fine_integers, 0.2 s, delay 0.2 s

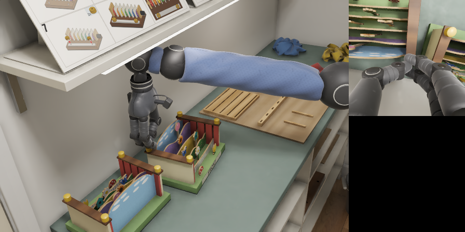R 933 -527 961, 0 0 -100, 61 79 0, 0, tips 0 -1 172, 15 4 177, -15 4 176. Base. Camera 984 385 1595, -12 -84 -52, -98 19 -7
93319,-52658,96121,10180,29720,-50,0,0,-77,17216,1517,367,17654,-1517,420,17615,0,0,0

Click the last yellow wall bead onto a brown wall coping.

93085,-52717,96098,10178,29754,-58,0,0,544,16773,1517,-414,17259,-1517,-264,17273,-2,1,-2
